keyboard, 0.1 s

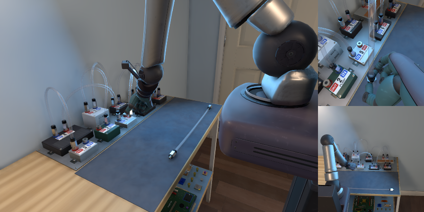R -131 338 690, -60 80 -8, 28 30 91, 5, tips 19 33 107, 18 61 109, 6 45 62, -10 43 56, -22 42 50. Base. Camera 451, -1 40 91, 100 3 0

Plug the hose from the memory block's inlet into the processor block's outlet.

> a1 r1 w12 i2 q3 j1 x5
